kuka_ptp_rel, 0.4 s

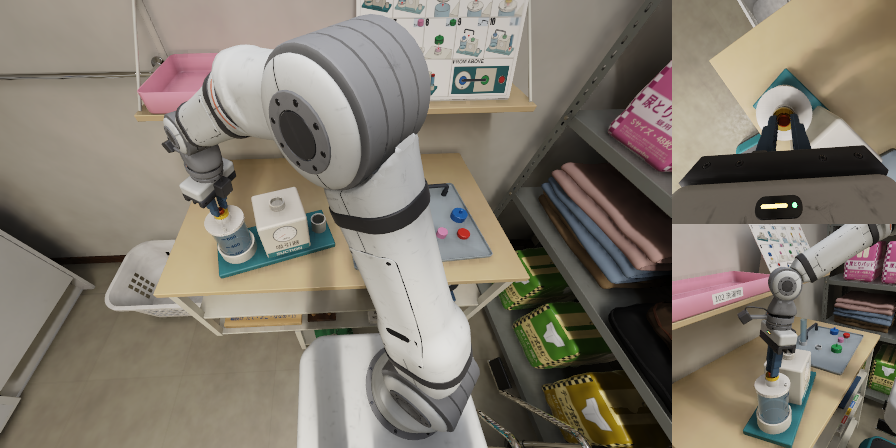R joints -46 21 99 4 50 -20, 438 412 974, 8 16 -98, 90 -44 0, 18. Torso joints 418. Camera -1 146 1443, 62 -3 -78, -5 -100 0

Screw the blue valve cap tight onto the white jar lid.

PTP_REL {A1 0.35, A2 -0.66, A3 0.29, A4 -0.26, A5 0.76, A6 -0.69}
GRIP(28.7)
